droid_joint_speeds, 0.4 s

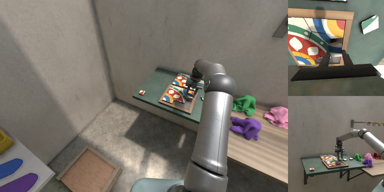R joints 19 56 11 57 -8 80 8, 656 -155 67, -20 7 -98, -31 -95 0, 40. Torso joints 470. Camera 14 154 666, 72 4 -70, 5 -100 0

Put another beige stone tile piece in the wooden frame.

[0.02, 0.00, -0.04, 0.00, 0.07, -0.03, 0.19, 0.68, 0.000]
